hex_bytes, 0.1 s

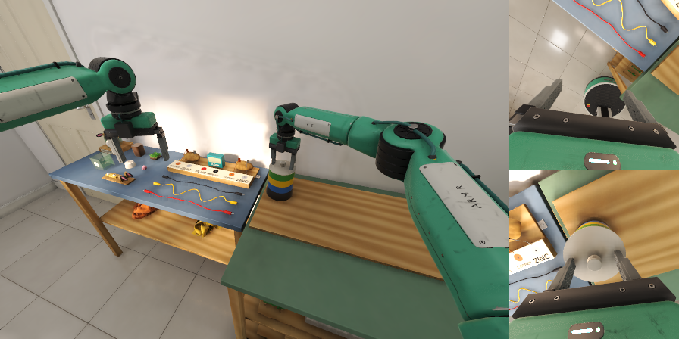R 116 420 656, 0 100 1, 87 0 -50, 70. L -314 271 460, 0 100 0, 100 0 9, 110. Base. Camera 586, 0 56 83, 100 0 0

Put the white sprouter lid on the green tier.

8038027E68008008005C6800800800800800800000800800800
